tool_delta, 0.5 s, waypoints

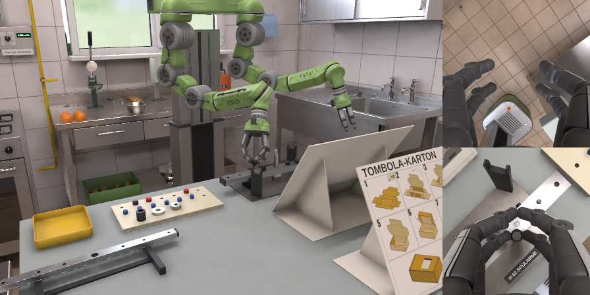R 112 444 1235, -13 86 -48, -96 0 27, 0, tips 18 -5 146, 18 8 146, -18 16 146, -18 -15 146. L 571 415 1593, 33 94 -6, -18 0 -98, 57, tips 18 37 146, 18 -36 147, -18 -36 147, -18 37 147. Base. Camera 554, 0 31 95, 100 1 0

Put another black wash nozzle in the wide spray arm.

R509500518500500500501t500503499i500496499m500494498r500506498 L500500500500500500501t500500500i500500500m500500500r500500500 B500500500
